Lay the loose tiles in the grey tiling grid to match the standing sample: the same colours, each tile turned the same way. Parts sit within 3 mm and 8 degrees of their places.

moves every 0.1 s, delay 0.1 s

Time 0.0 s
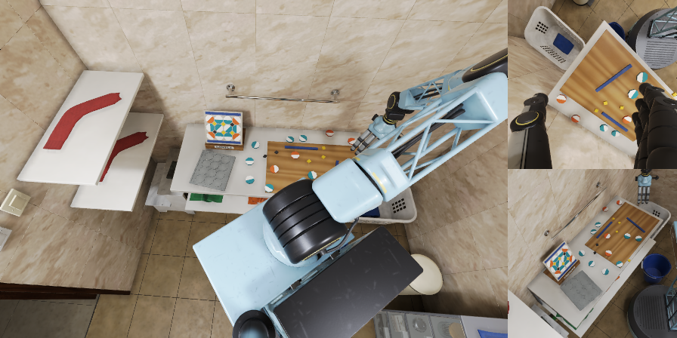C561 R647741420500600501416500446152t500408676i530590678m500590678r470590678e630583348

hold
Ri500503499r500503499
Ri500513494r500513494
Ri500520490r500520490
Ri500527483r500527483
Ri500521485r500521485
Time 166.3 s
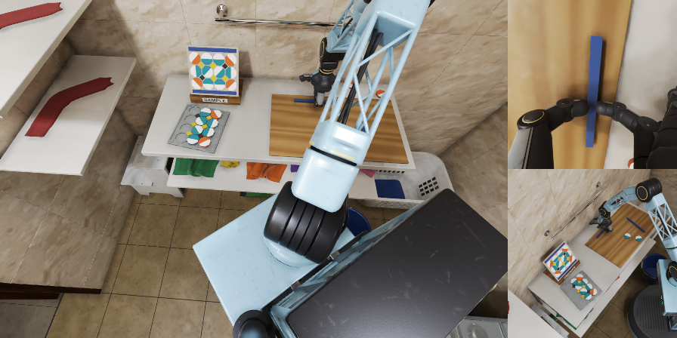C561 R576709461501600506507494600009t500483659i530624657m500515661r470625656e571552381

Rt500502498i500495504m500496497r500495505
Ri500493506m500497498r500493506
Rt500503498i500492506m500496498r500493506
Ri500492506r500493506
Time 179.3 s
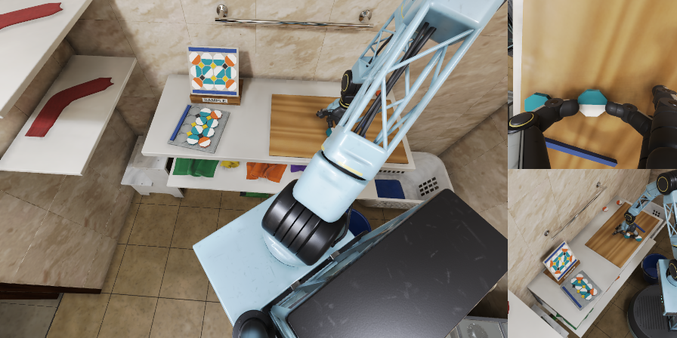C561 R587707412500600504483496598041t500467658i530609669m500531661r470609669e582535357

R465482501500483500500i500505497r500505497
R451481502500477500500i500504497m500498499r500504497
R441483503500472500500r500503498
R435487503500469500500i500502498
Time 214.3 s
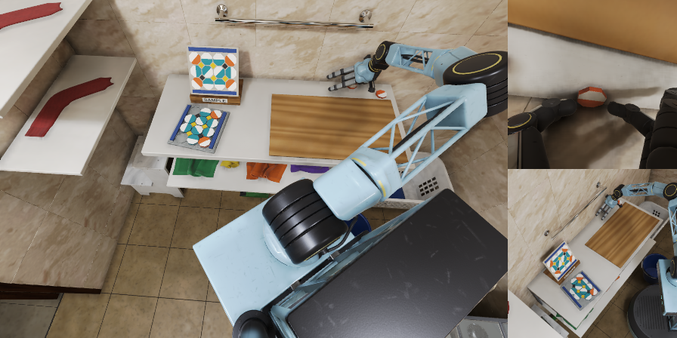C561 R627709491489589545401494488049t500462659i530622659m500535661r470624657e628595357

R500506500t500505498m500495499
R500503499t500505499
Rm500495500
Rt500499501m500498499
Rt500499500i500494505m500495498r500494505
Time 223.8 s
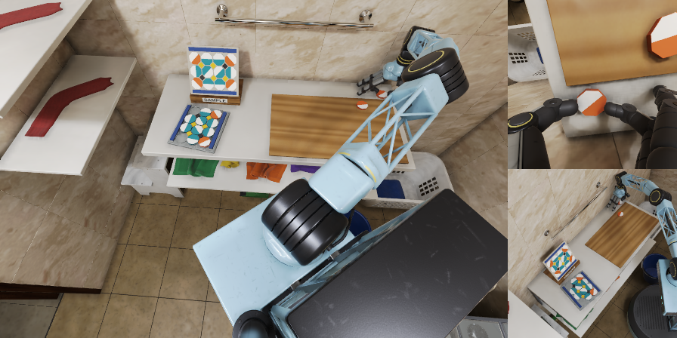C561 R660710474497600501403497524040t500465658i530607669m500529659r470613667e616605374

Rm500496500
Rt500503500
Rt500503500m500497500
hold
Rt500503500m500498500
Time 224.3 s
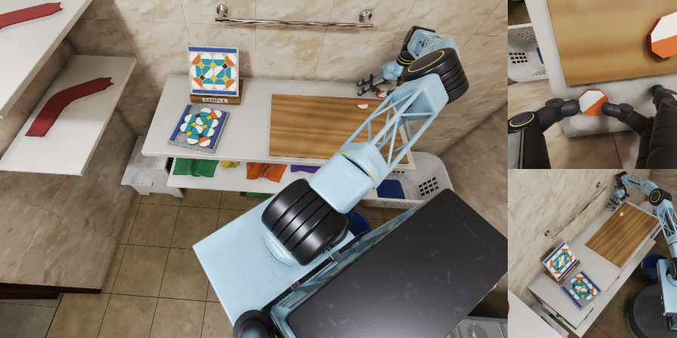C561 R660710474497600501403497524033t500468658i530606671m500524659r470614666e616605374

Rm500498500
Rt500503499m500498500
Rm500498500
Rt500503499m500498500
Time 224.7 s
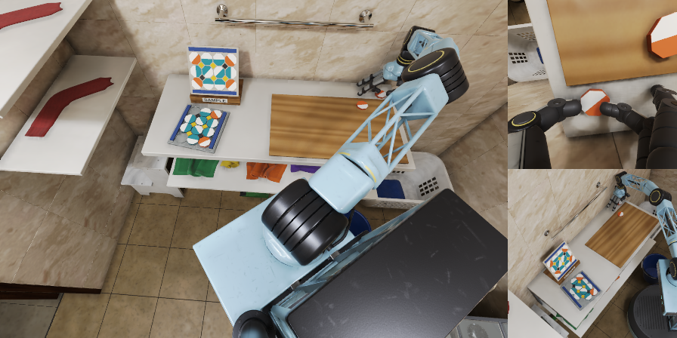C561 R660710474497600501403497524027t500471657i530606671m500522659r470614666e616605374

Rm500498500
Rt500502500m500498500
Rt500502500m500498500
Rt500502500m500498500
Rt500503500m500498500
Rm500498500
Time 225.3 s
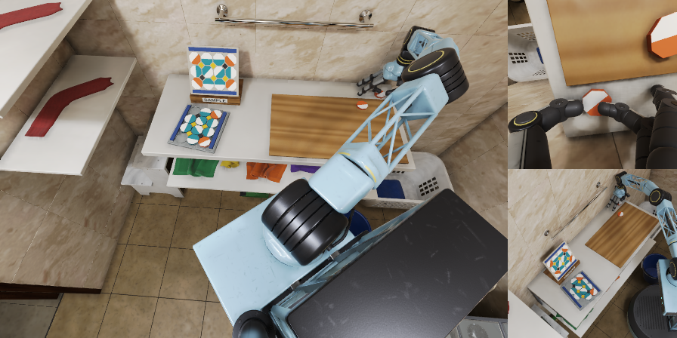C561 R660710474497600501403497524021t500474657i530606671m500518659r470614666e616605374

Rt500503500m500498500
Rm500498500
Rt500502500m500498500
Rt500502499m500498500
Rt500503499m500498500
Rm500498500
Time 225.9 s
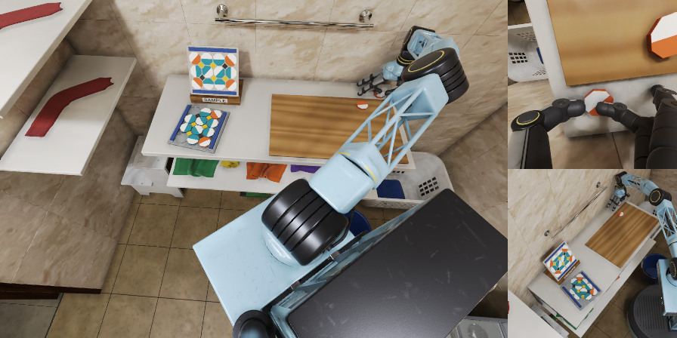C561 R660710474497600501403497524015t500477657i530606671m500515658r470614666e616605374

Rm500498500
Rt500502500m500498500
Rt500502500m500498500
Rt500502500
Rt500502500m500498500
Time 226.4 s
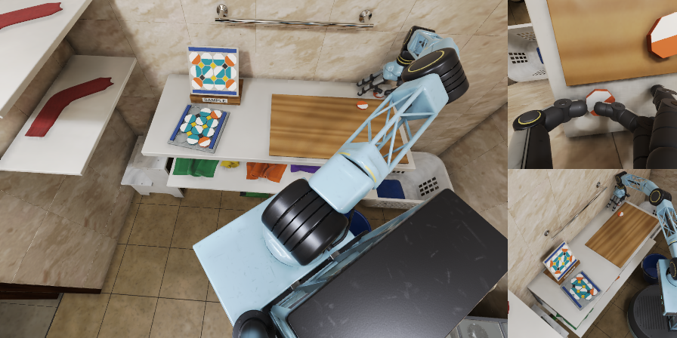C561 R660710474497600501403497524008t500480657i530606671m500512658r470614666e616605374

Rt500502500
Rt500502500m500498500
Rt500503500
Rm500498500
hold
Rt500502500m500498500
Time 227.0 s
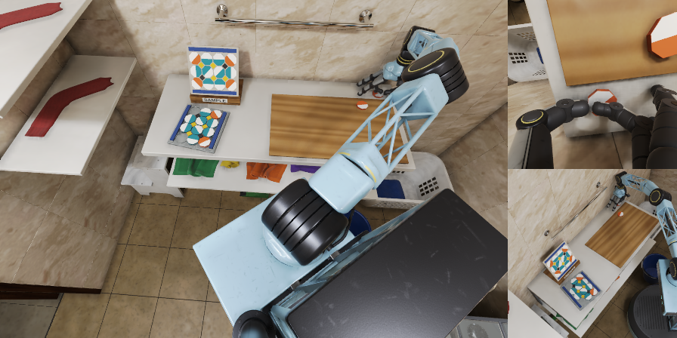C561 R660710474497600501403497524003t500483657i530606671m500509658r470614666e616605374

hold
Rt500502500m500498500
hold
Rt500502500m500498500
Rt500502499
R500499500t500499500i500502499m500502500r500501499
R500497500t500490501i500510494m500513502r500505496
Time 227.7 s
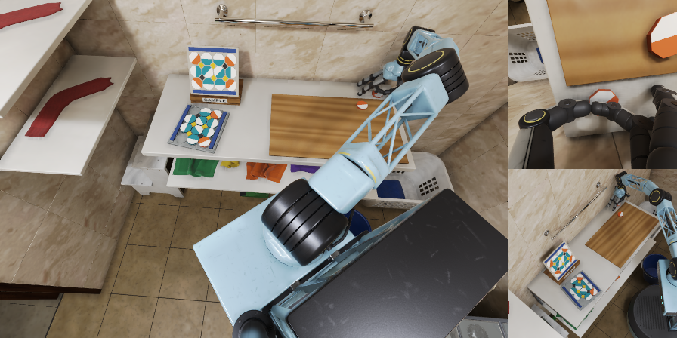C561 R660710474497600501403497524000t500486657i530606671m500507659r470614666e616605374

R499494500t500482502i500515489m500520501r500509492
R497490500t500480501i500515488m500524501r500510491
R495487500t500485500r500509492
R492484501
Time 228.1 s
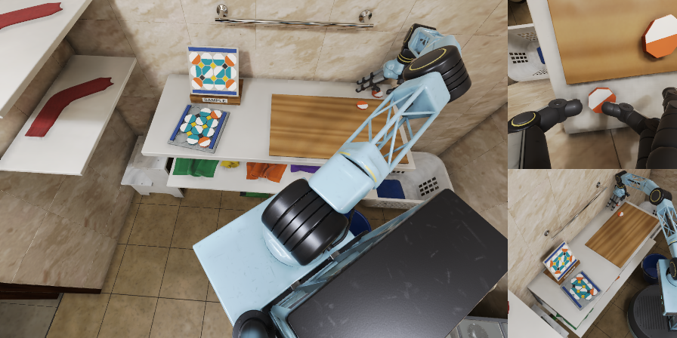C561 R660707475497600501403497524036t500469659i530621660m500528660r470617663e616603374

R490490501
R491498502r500503497
R494505501t500499500i500501500r500503497
R497504501r500503497
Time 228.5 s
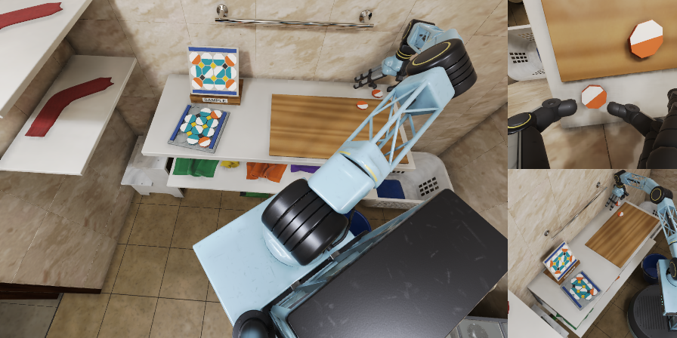C561 R656705475497600501403497524048t500463658i530624657m500534660r470619662e616599374

R498502500r500506495
R499500500
Rr500505496
Rr500503497
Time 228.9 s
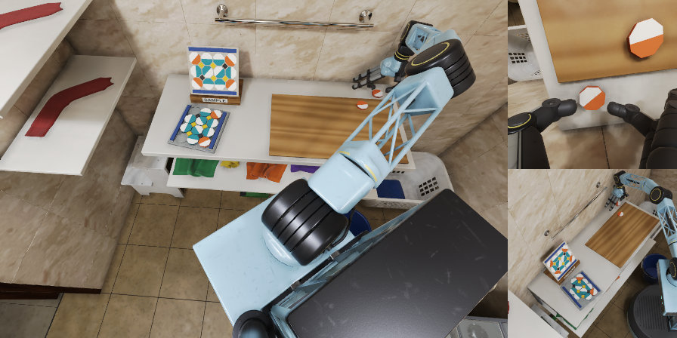C561 R656705475497600501403497524048t500463658i530625657m500534660r470623659e615599374

hold
hold
R500505500
R499511500501499500500
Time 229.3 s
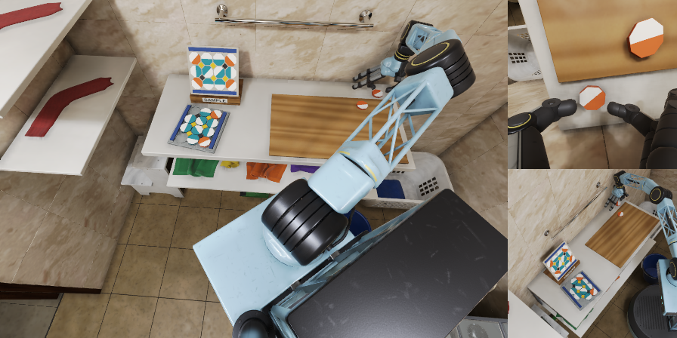C561 R656706475497600501403497524048t500463658i530625657m500534660r470625657e615599374

R499513500
R500509500t500501500m500499500
R500505500t500505500m500495500
hold
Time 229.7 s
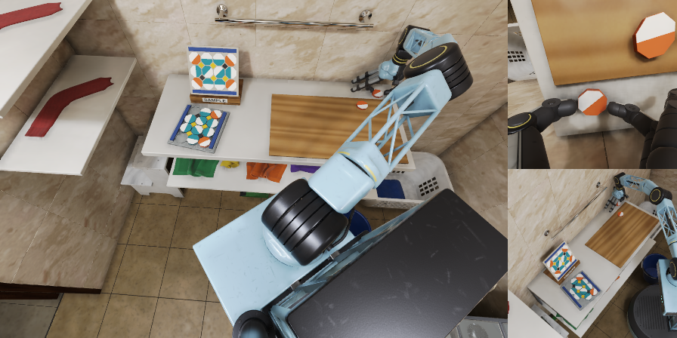C561 R656710475497600502403496523047t500463658i530625657m500534660r470625657e616602374

Rm500495500
R500500499m500499500
Rt500503499i500499501m500496498r500498502
Ri500495504m500495498r500493506
Rt500504499i500493506r500493506
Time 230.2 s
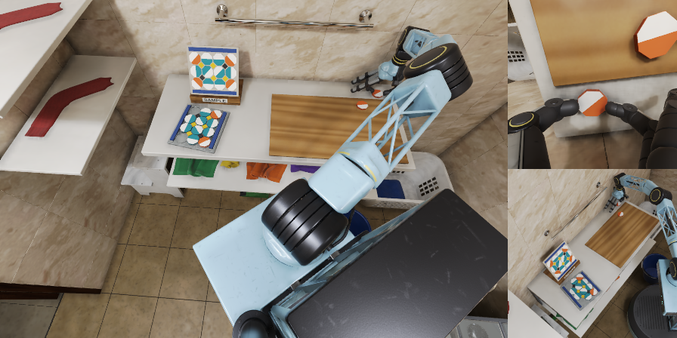C561 R656710475497600502403496523041t500467658i530624657m500531661r470624658e616602374

Ri500493506r500492506
R500499500i500492506r500492506
Rr500492506
R500498500r500492505
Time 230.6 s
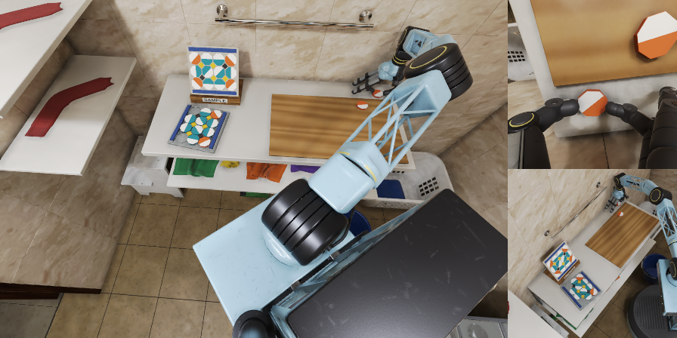C561 R656710475497600502403496523041t500467658i530615665m500531661r470614666e616602374

R499497500i500496503
Ri500495503r500496502
R500499500
hold
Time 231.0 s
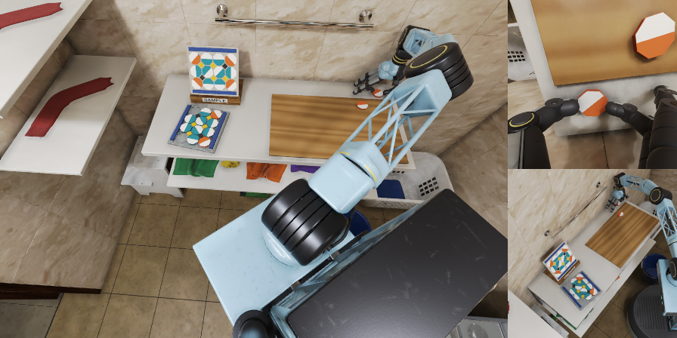C561 R655710475497600502403496523041t500467658i530609669m500531661r470607670e616601374

Ri500497501r500499501
hold
R500498500t500503499i500501500m500496499r500501500
R499496499t500502499i500504498r500503498
R495492496500501500500i500505497m500497499r500504497
R489488492500503500500i500505497r500505496
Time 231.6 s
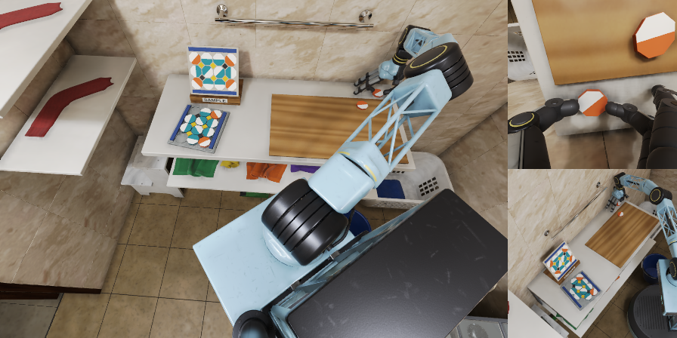C561 R655709475497600502403496523041t500467658i530608670m500531661r470607670e616601374

R480484486500505500500i500505497r500505496
R470482479500507500500i500504497r500505497e503456480
R460481473500508500500i500503497r500504498e500449477
R454481469500510501500i500503498r500503498e495447477
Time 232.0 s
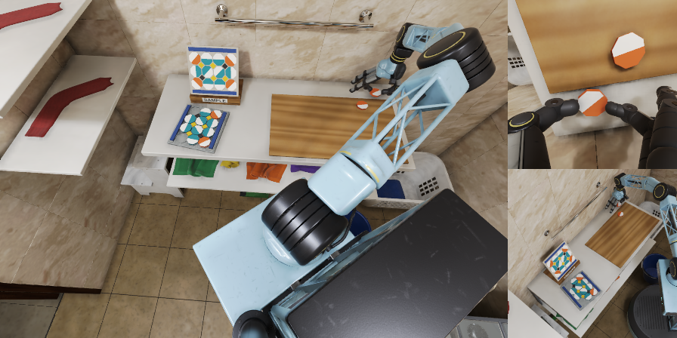C561 R648704470497600502405497530041t500467658i530613666m500531661r470613665e616588368

R447483467499511501500i500503498r500502499e489447479
R443485464499512501500
R440490463499512501500i500501499r500501499
R438495464499513501500r500503497
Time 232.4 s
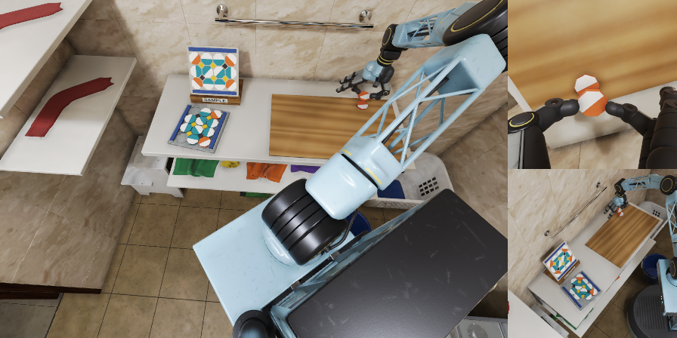C561 R627697457498600503410497544041t500467658i530617664m500531661r470618663e612565359

R437499466499513501500r500503497e474463493
R437500467499513501500r500500499
R437499467499512501500
R436499468499512501500
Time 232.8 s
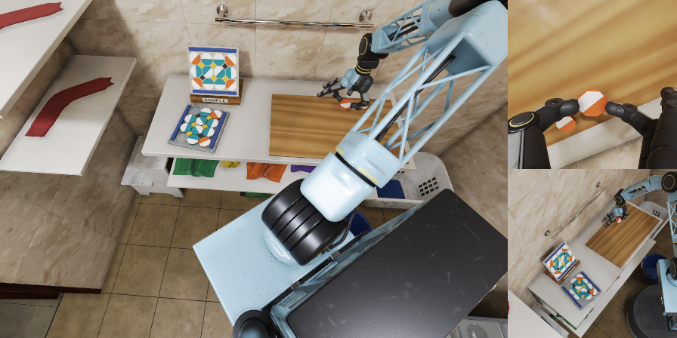C561 R601696443498600503420497560041t500467658i530618663m500531661r470619661e600548356

R435499470500513501500
R435500471500513501500e462476503
R435500472499512501500
R435500473499512501500
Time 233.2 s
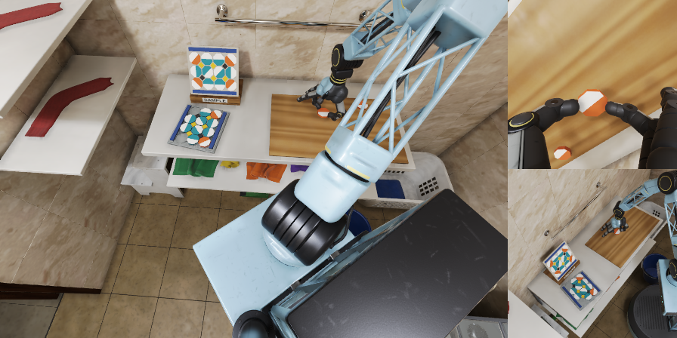C561 R575696430498600504433496574041t500467658i530618663m500531661r470617662e584535357

R435499476499512501500
R436499478500512501500
R440499480500511500500e458488506
R442500482500511500500e461491505
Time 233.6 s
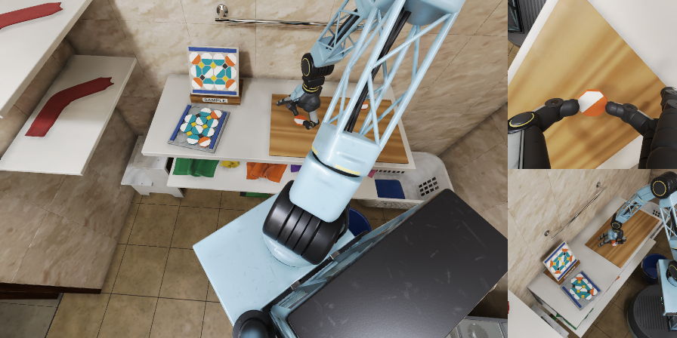C561 R548696420498600504447495585041t500467658i530618663m500531661r470617662e564528360

R442500483499511501500
R440500484499511501500e464495505
R437499485500511500500e471498506
R438500487500510500500e477501507
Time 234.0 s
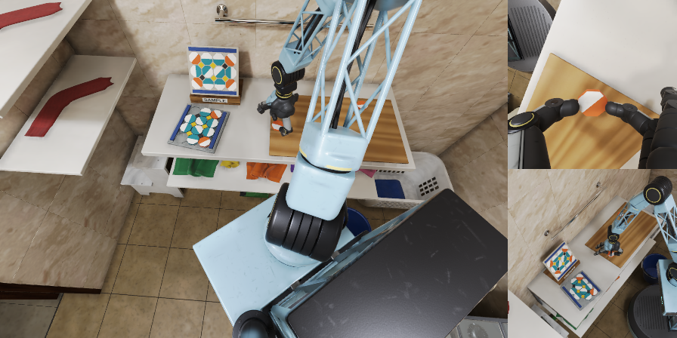C561 R524696413498600504461496592041t500467658i530618663m500531661r470617662e548524362

R442500488500510501500e476502507
R444500490500510501500e468501506
R443500491500511501500e460501505
R441500493500511500500e457502503
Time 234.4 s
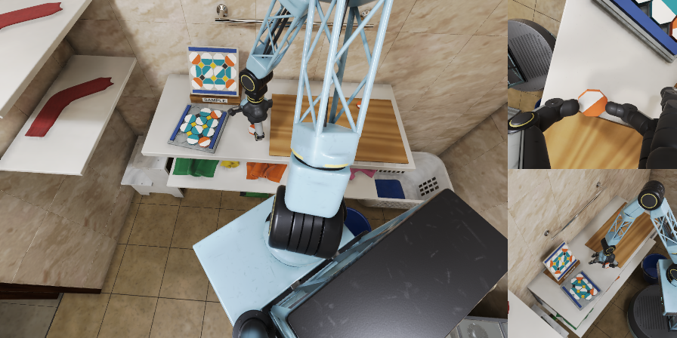C561 R499696408498600504476495597041t500467658i530618663m500531661r470617662e535524365

R439500494500511500500e455503502
R438500494500511501500e455504502
R434500496501511501500e454506502
R431501498501512500500e453509501
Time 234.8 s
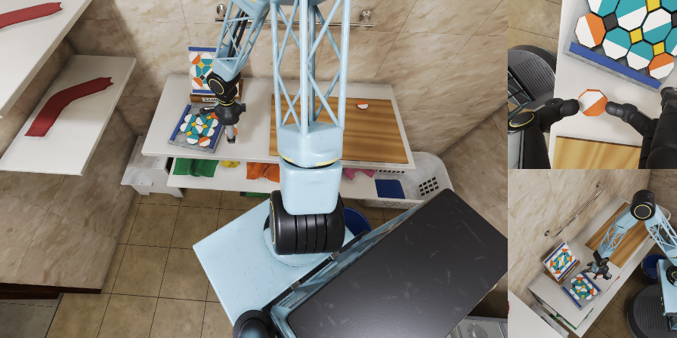C561 R474696405499600504492496600041t500467658i530618663m500531661r470617662e517526366

R429504500501512500500
R429508502500512501500
R435511503500511501500
R443514504501510501500
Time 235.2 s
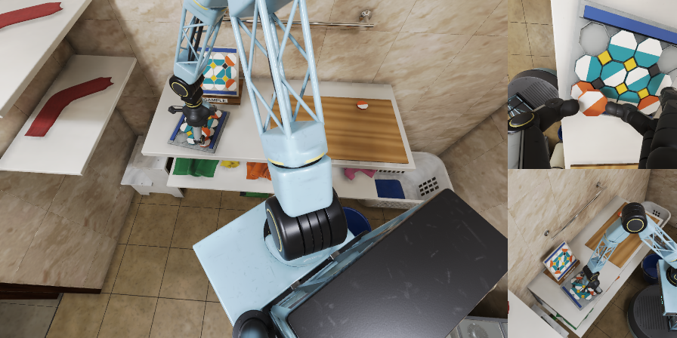C561 R445698405500600505509495599041t500467658i530618663m500531661r470617662e497531368

R454512504501508501500
R466509503501506500500e475515503
R480505503501504500500
R489503502
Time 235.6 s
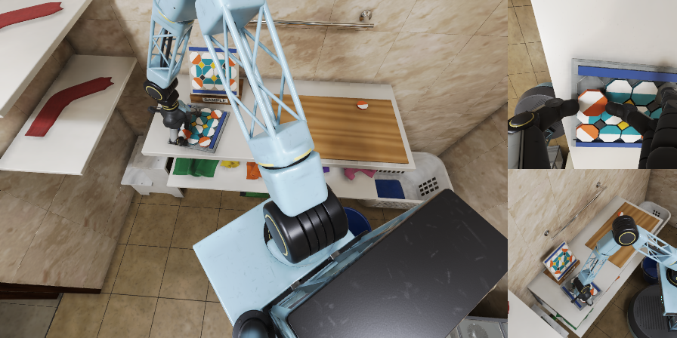C561 R426703407500600505522495597041t500467658i530618663m500531661r470617662e483539369

hold
hold
R501500500
hold
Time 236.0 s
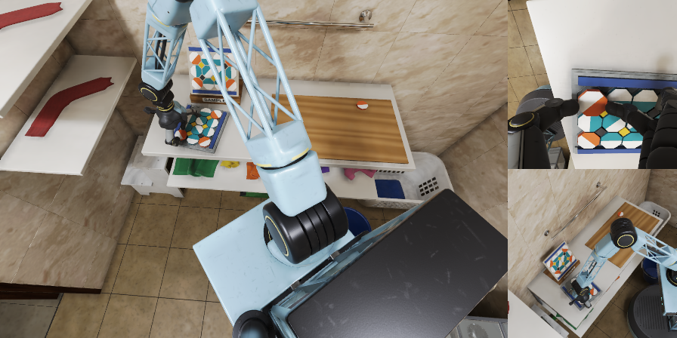C561 R422704407500600505523495597041t500467658i530618663m500531661r470617662e480540370

hold
R500500500500501500500
hold
hold
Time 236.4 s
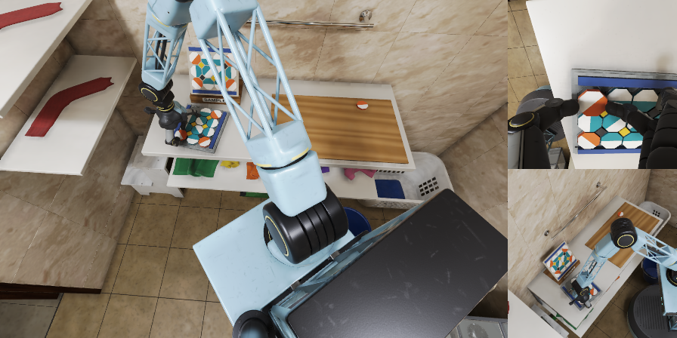C561 R422704407500600506524495597041t500467658i530618663m500531661r470617662e480540370

R500502499
R500504499
R500505499500501500500
R500505500
